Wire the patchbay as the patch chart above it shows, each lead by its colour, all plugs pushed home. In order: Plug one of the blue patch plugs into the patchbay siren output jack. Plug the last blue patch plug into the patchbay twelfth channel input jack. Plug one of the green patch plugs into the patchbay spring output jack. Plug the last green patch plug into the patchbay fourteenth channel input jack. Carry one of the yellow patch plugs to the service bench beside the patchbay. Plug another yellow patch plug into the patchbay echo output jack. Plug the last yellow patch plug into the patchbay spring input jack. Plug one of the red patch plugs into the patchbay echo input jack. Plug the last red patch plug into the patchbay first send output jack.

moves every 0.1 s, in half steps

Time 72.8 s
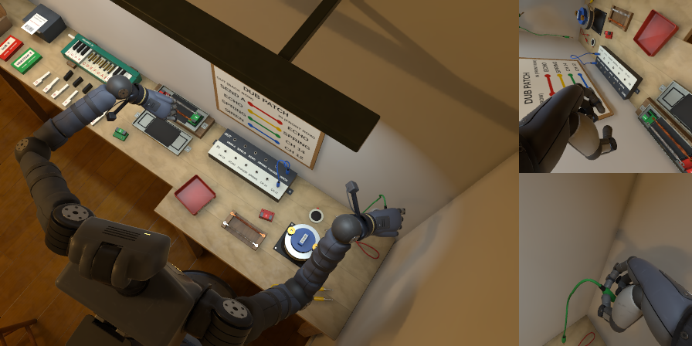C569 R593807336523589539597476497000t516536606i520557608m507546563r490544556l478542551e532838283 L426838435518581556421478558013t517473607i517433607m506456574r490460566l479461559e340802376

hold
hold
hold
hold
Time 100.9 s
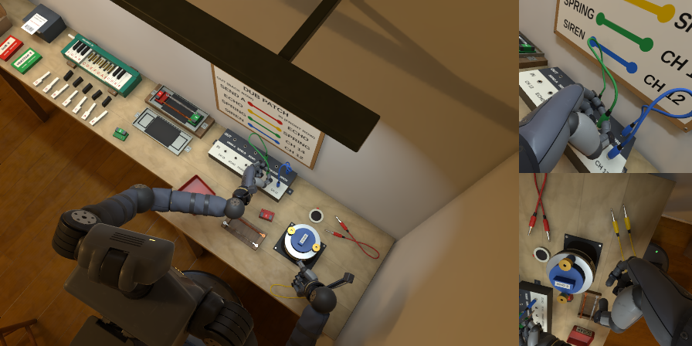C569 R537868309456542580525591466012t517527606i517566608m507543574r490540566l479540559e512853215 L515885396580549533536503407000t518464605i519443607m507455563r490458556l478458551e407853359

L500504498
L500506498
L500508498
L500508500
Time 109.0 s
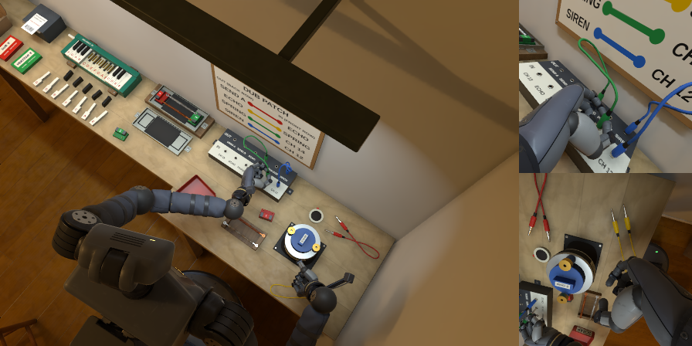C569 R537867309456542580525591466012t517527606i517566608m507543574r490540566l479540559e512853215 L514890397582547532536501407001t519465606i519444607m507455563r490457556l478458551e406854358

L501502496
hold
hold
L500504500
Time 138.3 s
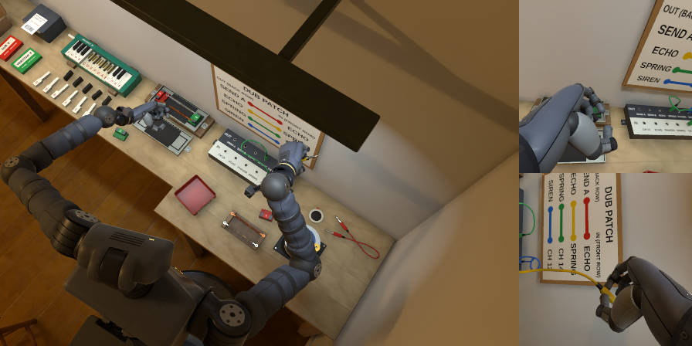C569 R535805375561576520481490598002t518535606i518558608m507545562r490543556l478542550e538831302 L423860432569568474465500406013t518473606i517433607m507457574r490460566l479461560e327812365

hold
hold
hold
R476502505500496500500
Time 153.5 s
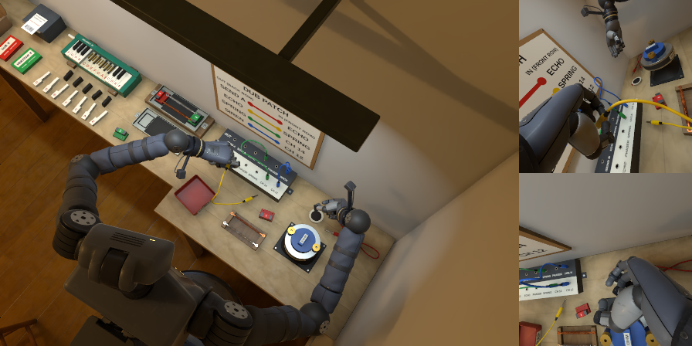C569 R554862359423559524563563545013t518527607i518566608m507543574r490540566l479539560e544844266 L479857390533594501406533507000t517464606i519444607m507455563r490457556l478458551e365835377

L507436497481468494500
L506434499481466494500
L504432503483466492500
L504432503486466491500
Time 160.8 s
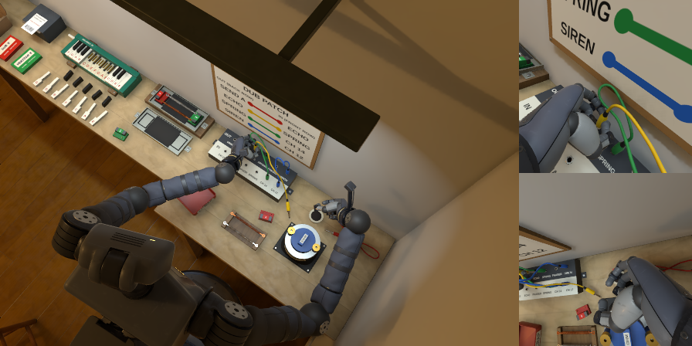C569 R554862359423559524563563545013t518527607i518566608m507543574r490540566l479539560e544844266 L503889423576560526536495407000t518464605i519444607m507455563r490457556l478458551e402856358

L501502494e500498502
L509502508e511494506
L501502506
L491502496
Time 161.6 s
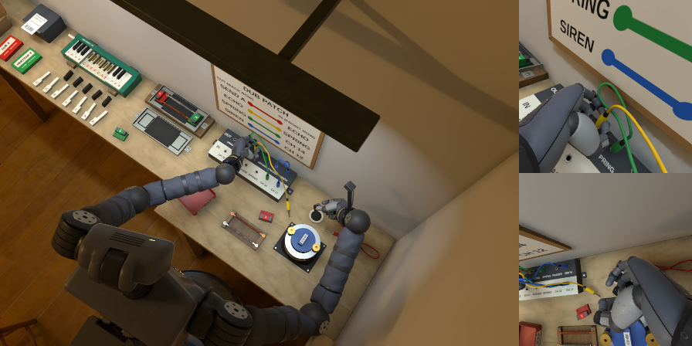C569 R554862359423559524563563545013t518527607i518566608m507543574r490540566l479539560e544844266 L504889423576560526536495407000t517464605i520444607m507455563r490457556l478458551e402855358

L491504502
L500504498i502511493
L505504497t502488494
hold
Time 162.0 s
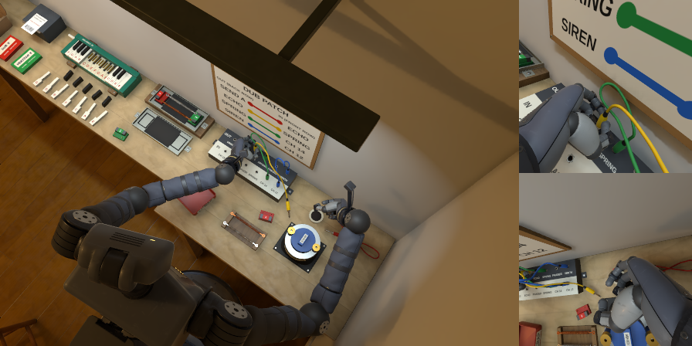C569 R554862359423560524563563545013t518527607i518566608m507543574r490540566l479539560e544844266 L504890423576560526536495407000t517464606i519444607m507455563r490457556l478458551e402856358

hold
hold
L500504500t502486493i503513492
L500510500t503483491i504516490
L500516500i504516489
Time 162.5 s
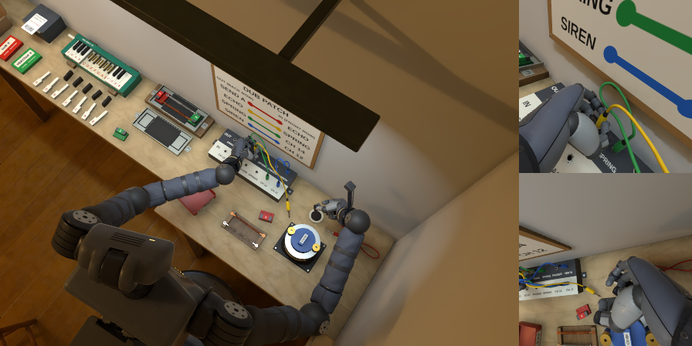C569 R554862359423560524563563545013t518527607i518566608m507543574r490540566l479539560e544844266 L504890423576560526536495407000t517464605i519444607m507455563r490457556l478458551e402856358

L498520498t503481489i504518488
L498524500t503479487i504520486
L498528500t504478487i505520486
L498526500
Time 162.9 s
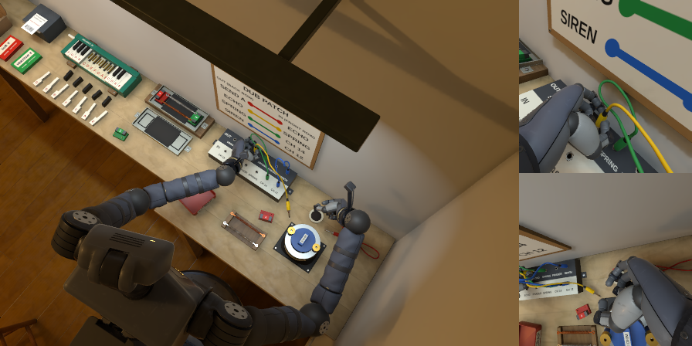C569 R554862358423560524563563545013t518527607i518566608m507543574r490540566l479539560e544844266 L504893423576559526536495407000t517463604i519445606m507455563r490457556l478458551e403856357

L496528499t503479488
L496532499t503479489
L496536499
R501502504500500500500
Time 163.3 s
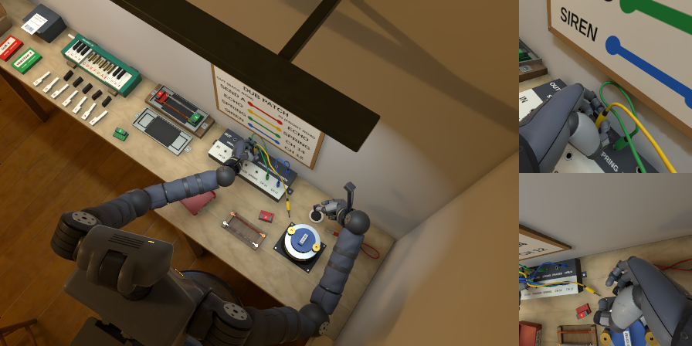C569 R554862358423560524563563545013t518527607i518566608m507543574r490540566l479539560e544844266 L504894423576559526536495407000t518463604i519445606m507455563r490457556l478458551e403856356

L496532499
hold
R502500502
hold
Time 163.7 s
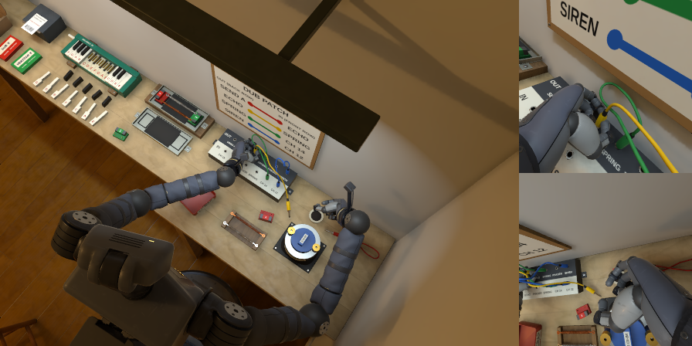C569 R554862358423560524563563545013t518527607i518566608m507543574r490540566l479539560e544844266 L504896423576559526536495407000t518463604i519445606m507455563r490457556l478458551e404856356

L496524499
L496530499
L496530499
Lt503481490i504517490
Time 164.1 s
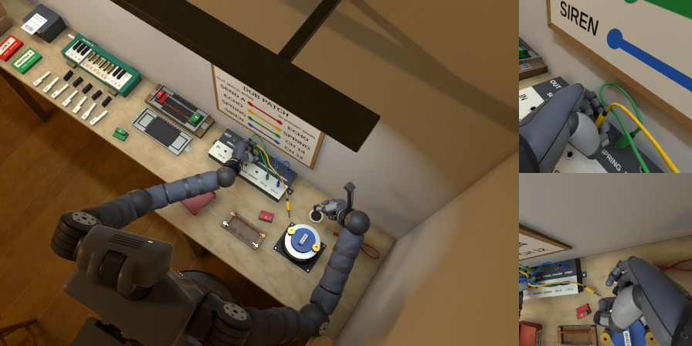C569 R554862358423560524563563545013t518527607i518566608m507543574r490540566l479539560e544844266 L504896423576560526536496407000t518463604i519445606m507455563r490457556l479458551e404856356

L496522499t501492496i502508496e496500501
L496512499t500501500i500501500
L496506499t500502500i500499500
L496502499t500503502i499498500
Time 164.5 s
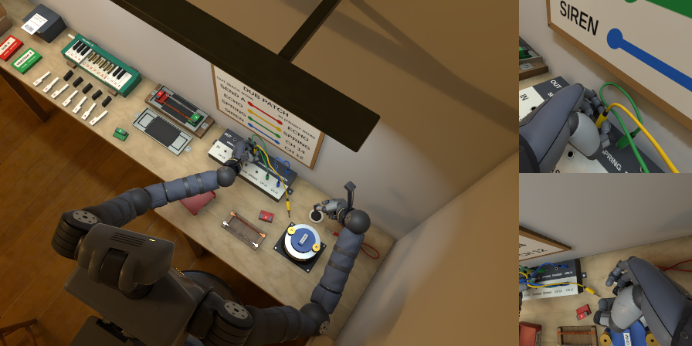C569 R554862359423560524563563545013t518527607i518566608m507543574r490540566l479539560e544844266 L504896423575560526536495407001t518465604i519443607m507455563r490457556l478458551e403856357

L494500499t500504501i499497499
L490498498t499508502i498492500m500501504r500502503l500502503
L481494494i498491500m500502507r500503504l500502504
L473488491t500503501i499493501m500502507r500502506l501502508
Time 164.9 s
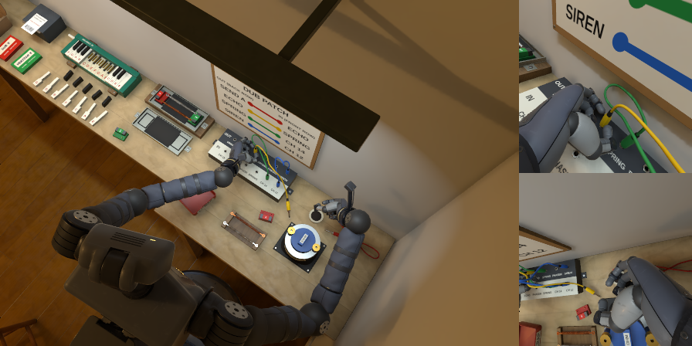C569 R554862359423559524563563545013t518527607i518566608m507543574r490540566l479539560e544844266 L501895422576560526536495407013t517473606i517434607m507457568r490460559l478460554e401857357

L464478487500500498500i500498501m499500506l501501505
L458470487m499499505r500500502l500500503
L460470486r500500502l500500502
L467476489r500500502
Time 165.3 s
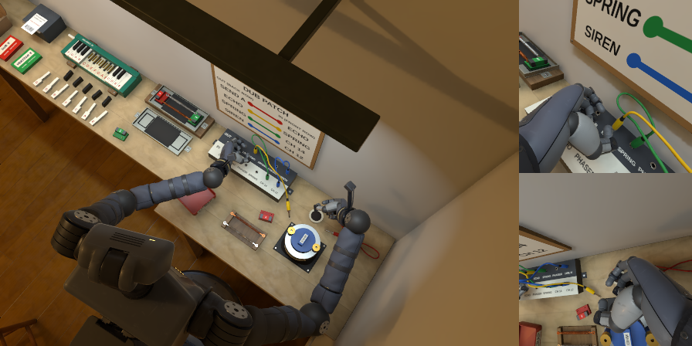C569 R554862359423560524563563545013t518527607i518566608m507543574r490540566l479539560e544844266 L493889419576560526536494407013t518473606i518433608m506457574r490460564l478461559e391858356

L481486494r500500502
L494494499r500500502
hold
hold
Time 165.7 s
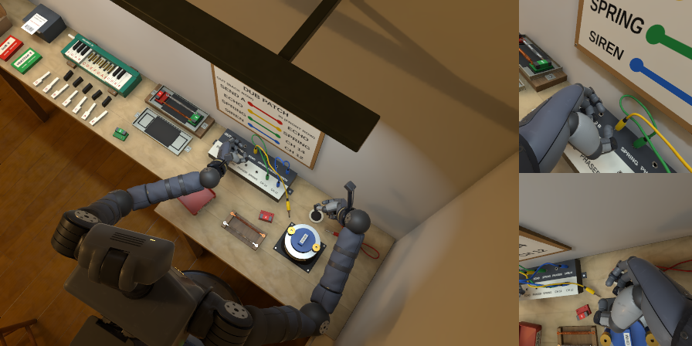C569 R554862359423560524563563545013t518527607i518566608m507543574r490540566l479539560e544844266 L491888419576560526536495407013t518473606i518433608m506457574r490460566l479461560e388858356

L487488491e483498505
L473474480e466498505
L465464470502504502500
L469462463503508505500
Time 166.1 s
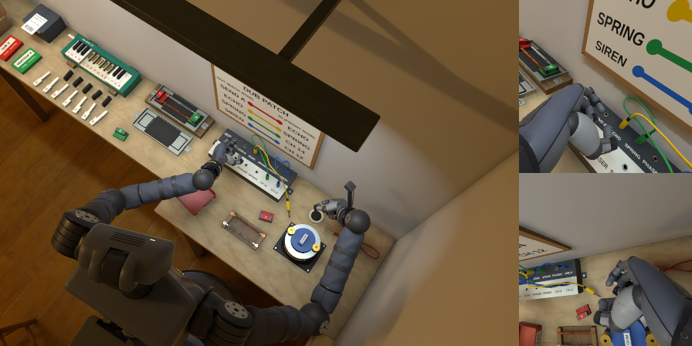C569 R554862359423560524563563545013t518527607i518566608m507543574r490540566l479539560e544844266 L486882414576560525535496406013t518473606i518433608m506457574r490460566l479461560e382858357

L482466460505514507500
L497476456508522512500
L511482455509528514500
L517486455511532517500e489482524
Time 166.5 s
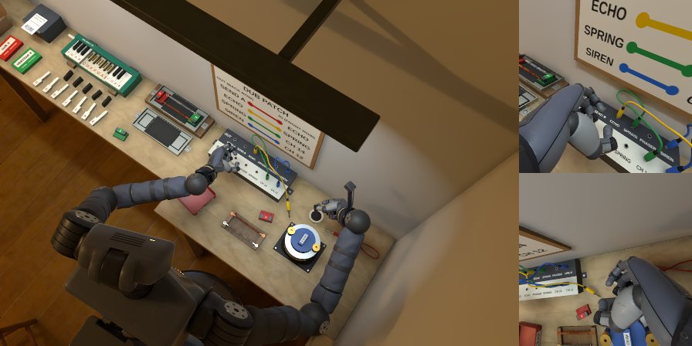C569 R554862359423560524563563545013t518527607i518566608m507543574r490540566l479539560e544844266 L486877404574566516519504402013t518473606i518433608m506457574r490460566l479461560e376857358

L521488455511532517500e494480527
L521490455511532518500
L525492456511532518500
L529490457511534517500
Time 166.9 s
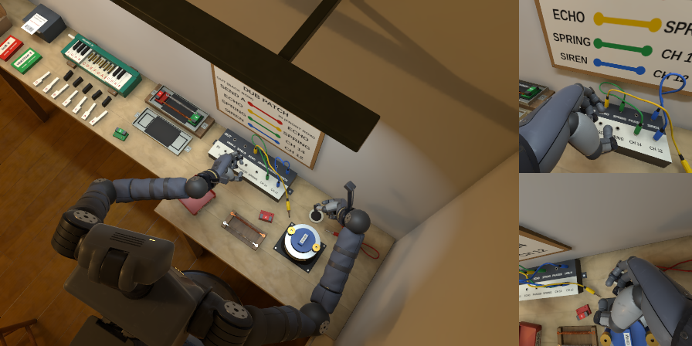C569 R554862359423560524563563545013t518527607i518566608m507543574r490540566l479539560e544844266 L491876394567574506494513401013t518473606i518433608m506457574r490460566l479461560e376853363

L531492457511534517500
L533494460511532517500
L535494460511532517500e527476528
L537496460511532518500e531474531
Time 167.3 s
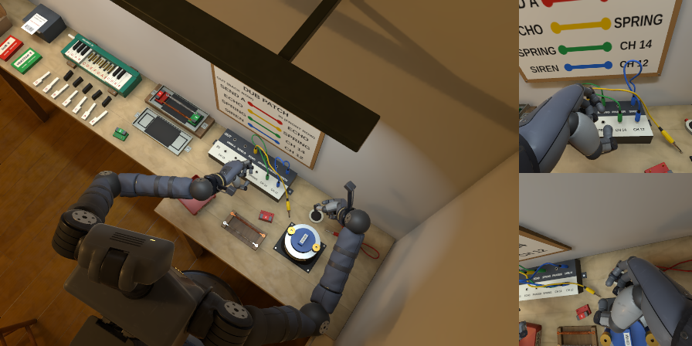C569 R554862359423560524563563545013t518527607i518566608m507543574r490540566l479539560e544844266 L497874385557582497468519407013t518473606i518433608m506457574r490460566l479461560e381849368

L536496462511532518500e535476528
L535496460511532517500e536478524
L535494460511532517500
L537496460511532517500
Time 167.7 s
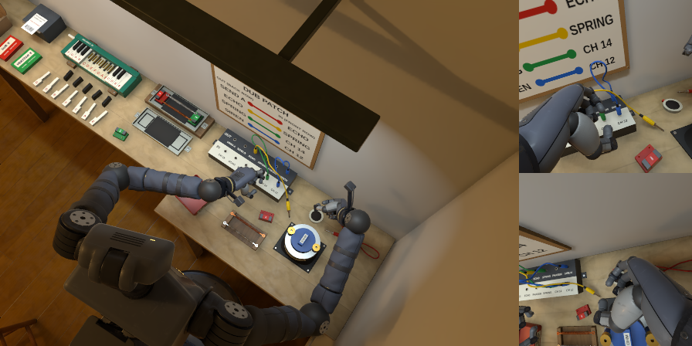C569 R554862359423560524563563545013t518527607i518566608m507543574r490540566l479539560e544844266 L505874376544589492445520419013t518473606i518433608m506457574r490460566l479461560e389844374

L537496460511532517500
L537498460511532518500
L539500467511532518500
L540504473511532517500e554464517
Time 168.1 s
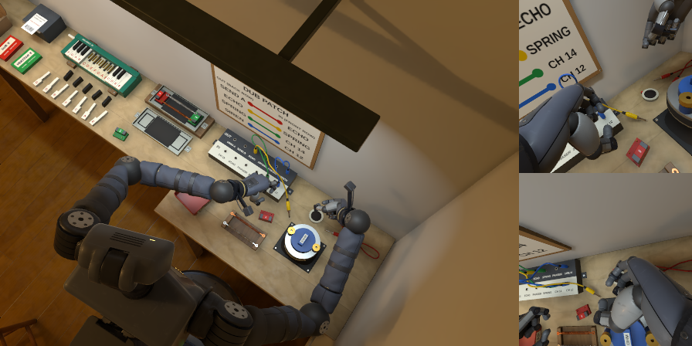C569 R554862359423560524563563545013t518527607i518566608m507543574r490540566l479539560e544844266 L512874369530595491425518436013t518473606i518433608m506457574r490460566l479461560e399838377

L540510484511532517500
L542514492511532517500
L545518499511532517500
L546522503511532517500
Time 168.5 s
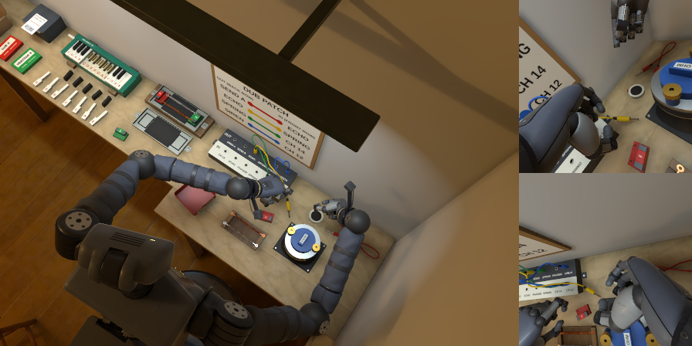C569 R554862359423560524563563545013t518527607i518566608m507543574r490540566l479539560e544844266 L520877367518598493412512454013t518473606i518433608m506457574r490460566l479461560e411830379

L545526507511532518500
L545528509511532517500
L541530510511528515500
L533534509510522512500
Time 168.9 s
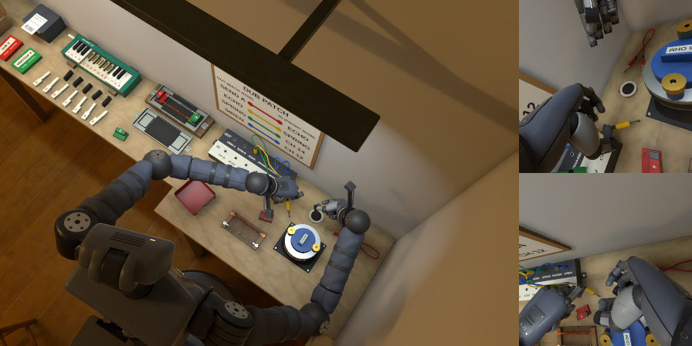C569 R554862359423560524563563545013t518527607i518566608m507543574r490540566l479539560e544844266 L529884369504600498403503476013t518473606i518433608m506457574r490460566l479461560e425824377

L520534504505514507500
L510530502504508503500
L502518500502504500500
hold
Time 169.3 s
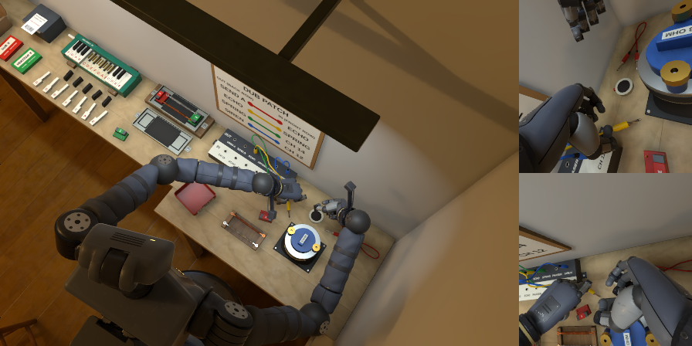C569 R554862359423560524563563545013t518527607i518566608m507543574r490540566l479539560e544844266 L532890370500600501401500484013t518473606i518433608m506457574r490460566l479461560e430824373

hold
hold
L500518502
L499536506
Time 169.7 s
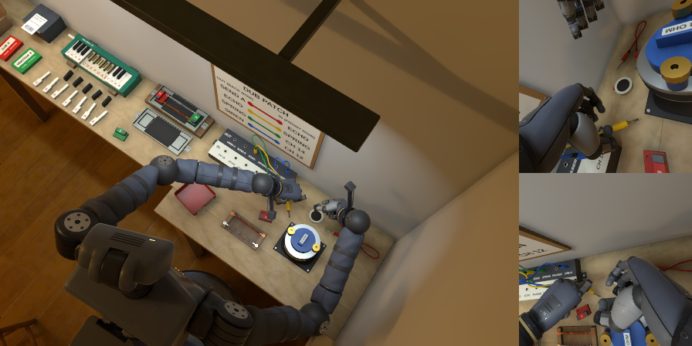C569 R554862359423560524563563545013t518527607i518566608m507543574r490540566l479539560e544844266 L532892370500600501401500484013t518473606i518433608m506457574r490460566l479461560e430825373

L498546508500502500500
L498546510502502500500e509512486
L498542508
L499532506
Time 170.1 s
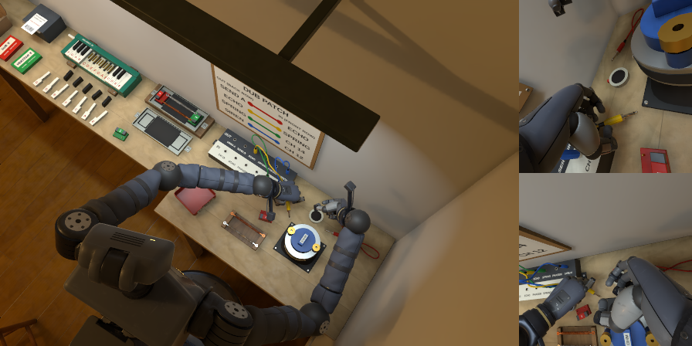C569 R554862359423560524563563545013t518527607i518566608m507543574r490540566l479539560e544844266 L532901372500600502401500485013t518473606i518433608m506457574r490460566l479461560e431828369

L499524504
L497518504
L500512502
L500510502
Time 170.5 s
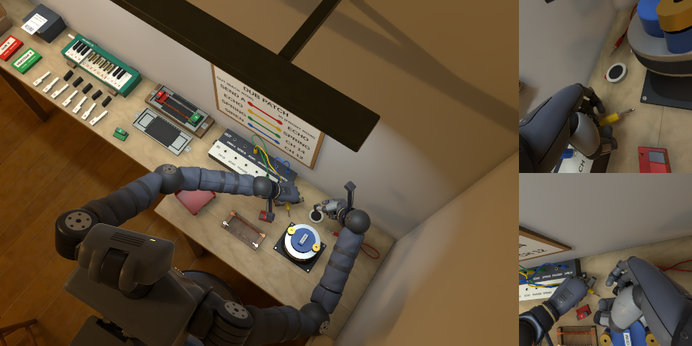C569 R554862359423560524563563545013t518527607i518566608m507543574r490540566l479539560e544844266 L532905373500600502401500485013t518473606i518433608m506457574r490460566l479461560e432830368

hold
hold
hold
Lt500495500i500505500
hold
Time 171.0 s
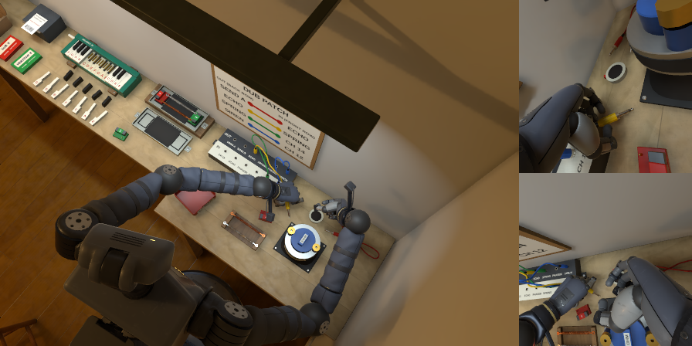C569 R554862359423560524563563545013t518527607i518566608m507543574r490540566l479539560e544844266 L532906373500600502401500485009t518470607i518435608m506457574r490460566l479461560e432830367

Li500505500
Li501505500
Li501505500
Lt500499500i501505500
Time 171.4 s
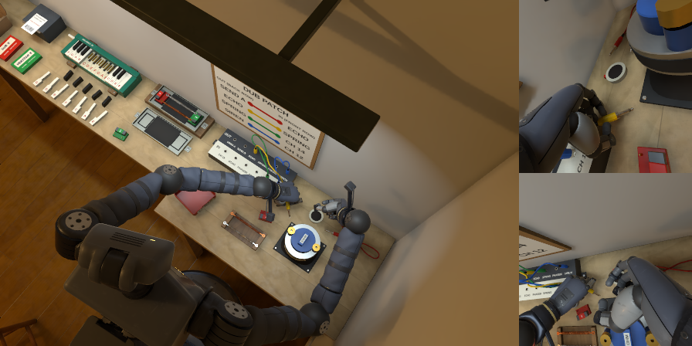C569 R554862359423560524563563545013t518527607i518566608m507543574r490540566l479539560e544844266 L532906373500600502401500485004t518467607i519441608m506457574r490460566l479461560e432830367

Lt499497500i500505500
Lt500500499i500501500
Lt501495497i501505496m500500499r500500499l500500499
Lt501489494i502511493m500500497r500500497l501500497
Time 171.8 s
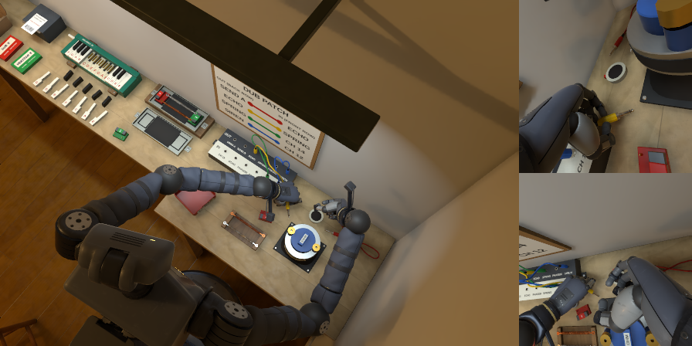C569 R554862359423560524563563545013t518527607i518566608m507543574r490540566l479539560e544844266 L532906373500600502401500485002t518466606i519443607m506457573r490460565l478461559e432830367

Lt502484491i503515490
Li503515491m500500497r500500497l501499497
Lm500500497r500500497l501500497
Lt501484491m500500497l500500498
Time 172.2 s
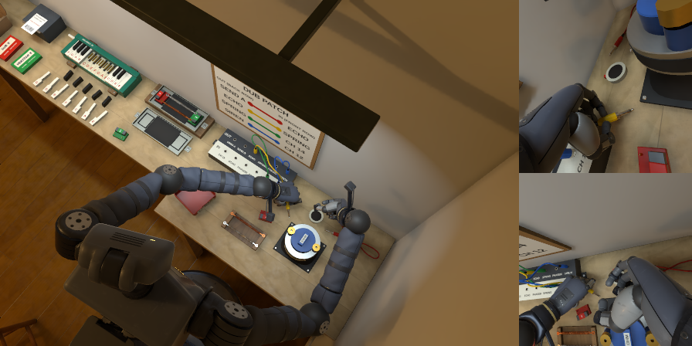C569 R554862359423560524563563545013t518527607i518566608m507543574r490540566l479539560e544844266 L532906373500600502401500485001t518466606i519443608m506456569r490460561l479460555e432830367

Lm500500497r500500497l500500498
Lm500500497l500500498
Lm501500497r500499497l500499498
L500496500
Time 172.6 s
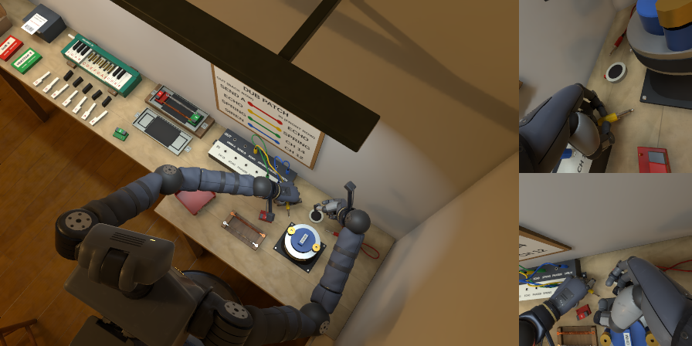C569 R554862359423560524563563545013t518527607i518566608m507543574r490540566l479539560e544844266 L532906373500600502401500485001t518465606i519443608m507456565r490460558l479460553e432830367

L500490500m500499498l500499498
L500480502m500499498r500499499
L498468502502502498500
L496460501507508495500
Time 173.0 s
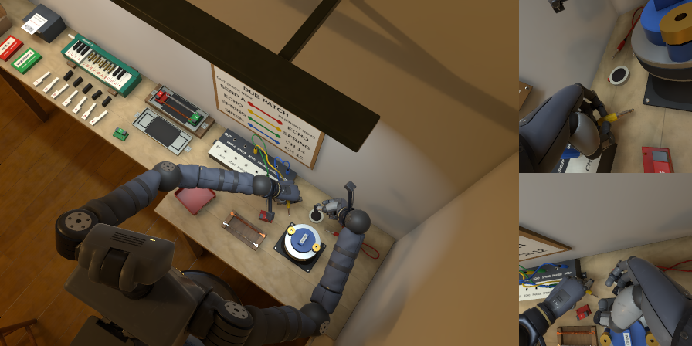C569 R554862359423559524563563545013t518527607i518566608m507543574r490540566l479539560e544844266 L531900373501600503401501486001t518465606i519443608m507455563r490459557l478459551e431829369

L491454502514514493500r499499499l500499499
L487450503518518491500
L485450505523522488500e466474538
L485452505525524487500e467478534
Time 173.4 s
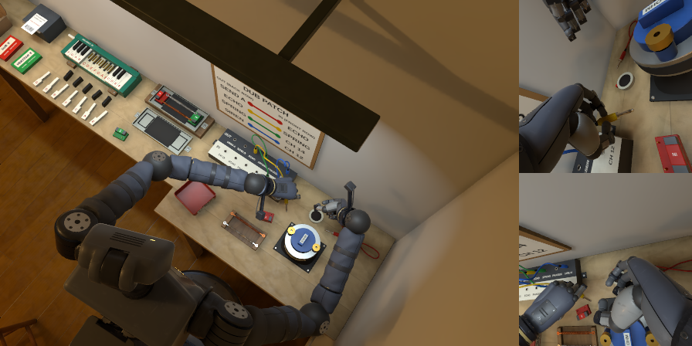C569 R554862359423559524563563545013t518527607i518566608m507543574r490540566l479539560e544844266 L529890375510598517400510501001t518465606i519443608m507455563r490458556l478458551e425825376

L485452505527524485500e461484531
L482452507527522485500
L480450506527522485500
L478452510529522486500
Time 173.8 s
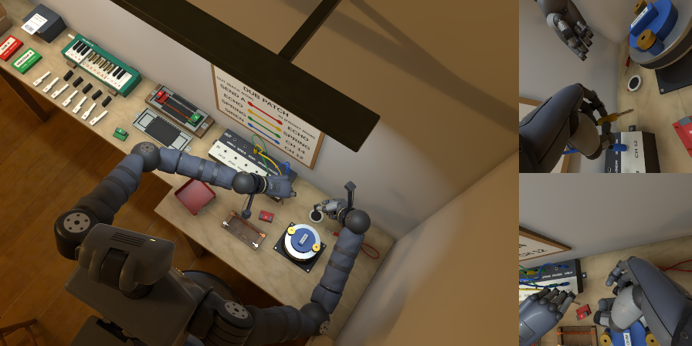C569 R554862359423559524563563545013t518527607i518566608m507543574r490540566l479539560e544844266 L526879376525591534404518521001t518465606i519443608m507455563r490458556l478458551e416822382

L473458513531520486500
L465464520531518488500
L458470526533516490500
L453476531535514491500
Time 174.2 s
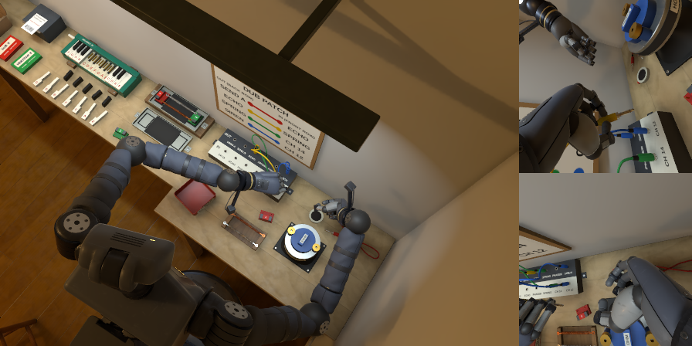C569 R554862359423559524563563545013t518527607i518566608m507543574r490540566l479539560e544844266 L520872381536579549409520536001t518465606i519443608m507455563r490458556l478458551e405821387

L449480532535514491500
L446482536534514493500
L443486537536512495500
L445498538535510497500
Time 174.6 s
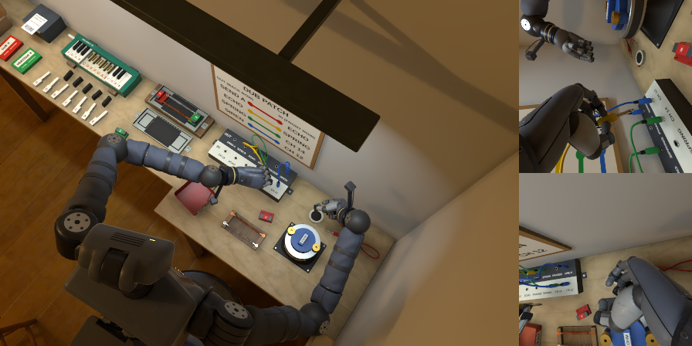C569 R554862359423559524563563545013t518527607i518566608m507543574r490540566l479539560e544844266 L507867390547560565414512550001t518465606i519443608m507455563r490458556l478458551e390821389

L450512537535508501500
L462530537530506502500
L479546534522506502500
L495556534512504502500
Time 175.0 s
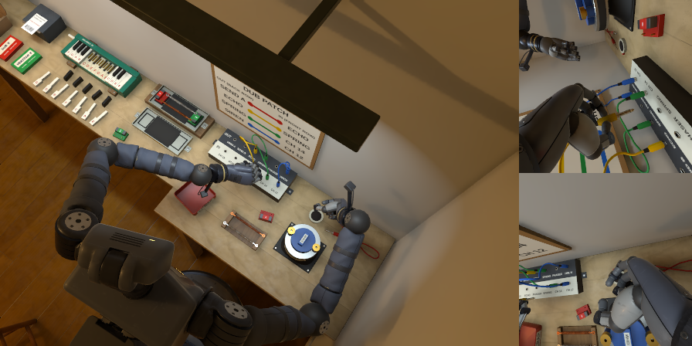C569 R554862359423560524563563545013t518527607i518566608m507543574r490540566l479539560e544844266 L501874398549547573417500556001t518465606i519443608m507455563r490458556l478458551e382825387

L510556531
L517548526e521526486
L516534520e520518490
L509518514e514510493
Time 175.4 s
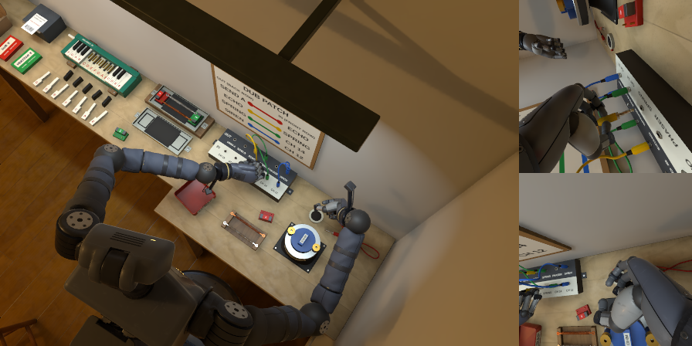C569 R554862359423560524563563545013t518527607i518566608m507543574r490540566l479539560e544844266 L504883403549547573417500556001t518465606i519443608m507455563r490458556l478458551e385830384

Le505504497
L500502500
hold
hold
L500498500
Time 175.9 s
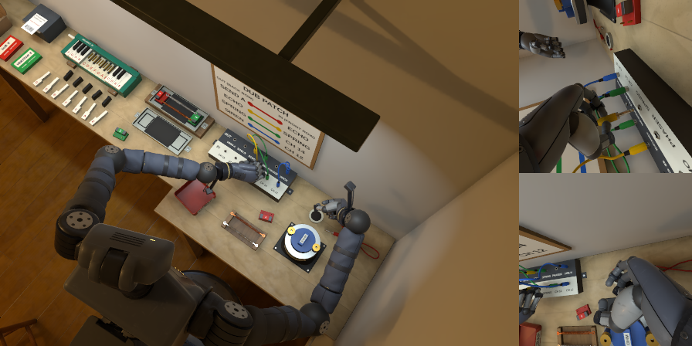C569 R554862359423560524563563545013t518527607i518566608m507543574r490540566l479539560e544844266 L504884404549547573417500556001t518465606i519443608m507455563r490458556l478458551e386831383

L500498500502498498500
L500500500505492495500
L500504498506486491500
L500504498506482489500
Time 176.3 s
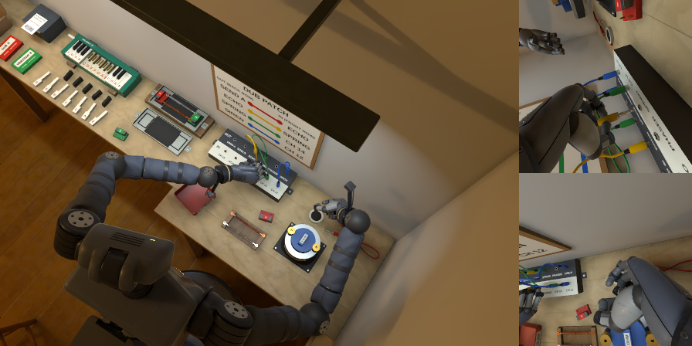C569 R554862359423560524563563545013t518527607i518566608m507543574r490540566l479539560e544844266 L504884404546542578413502550001t518465606i519443608m507455563r490458556l478458551e385836380

L498502500506484491500
hold
L500500500502498498500
hold
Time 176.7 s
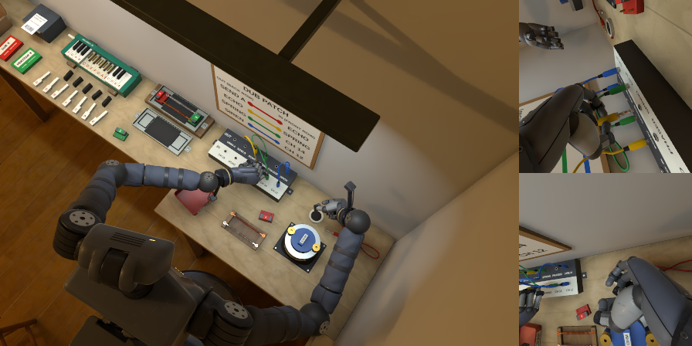C569 R554862359423560524563563545013t518527607i518566608m507543574r490540566l479539560e544844266 L504884404543539581411503545001t518465606i519443608m507455563r490458556l478458551e385842375

hold
L500502500494500509500
L498506498489500516500
L498508500491500513500t503484491r500499500
